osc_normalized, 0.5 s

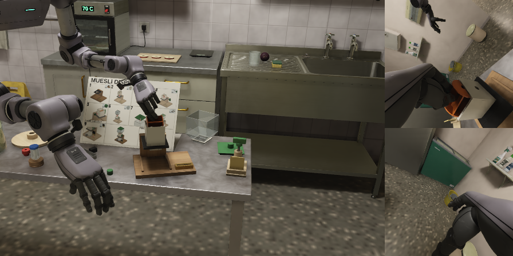R 583 -218 227, 0 0 -100, 100 0 0, 96, tips 15 -12 123, 26 105 124, 5 106 125, -16 106 122, -40 102 103. L 378 316 223, 44 24 -86, -59 81 -7, 0, tips 16 -42 124, 21 -54 125, 5 -53 125, -12 -43 56, -28 -40 51. Base. Camera 1203 -779 756, -47 79 -39, 85 52 3

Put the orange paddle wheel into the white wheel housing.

[0.000, 0.000, 0.000, 0.000, 0.000, 0.000, -1.00, 0.000, 0.000, 0.000, 0.000, 0.000, 0.000, 0.000, 0.000, 0.000, 0.000, 0.000, 0.000, 0.000, 0.000, 0.000, 0.003, 0.000, -0.223, 0.000, 0.000, 0.000, 1.00, 0.000, 0.000, 0.000, 0.000, 0.000, 0.000, 0.000, 0.000, 0.000, 0.000, 0.000, 0.000, 0.000, 0.000, 0.000, 0.000, 0.000, 0.000]
